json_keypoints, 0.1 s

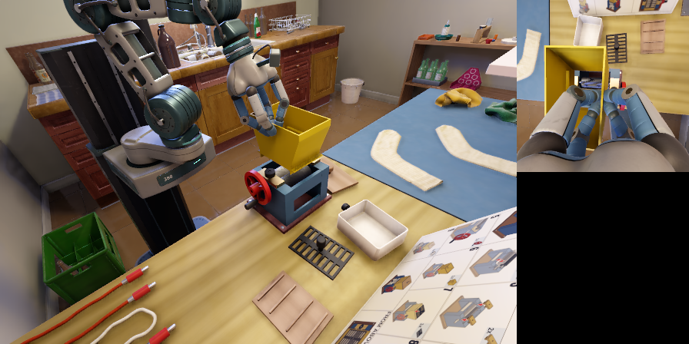R 476 146 270, 35 9 -93, -73 -60 -33, 3, tips 0 -10 157, 12 0 156, 0 11 157, -11 0 157. Base. Camera 816 -230 524, -59 55 -60, 73 68 -10
{"arm": {"points": [434.2, 135.3, 382.1, 484.4, 153.0, 274.0, 467.8, 139.4, 266.4], "thumb": [0.0, -10.4, 157.0], "index": [11.8, 0.0, 156.0], "middle": [0.0, 11.4, 156.9], "ring": [-10.7, 0.0, 157.3]}, "base": [0.0, 0.0, 0.000]}

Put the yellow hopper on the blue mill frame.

{"arm": {"points": [433.6, 135.9, 377.0, 482.7, 153.2, 268.4, 468.3, 141.1, 261.8], "thumb": [-1.0, 8.6, 145.9], "index": [-12.2, -1.0, 140.2], "middle": [-3.0, -16.5, 138.0], "ring": [19.3, -1.0, 136.3]}}
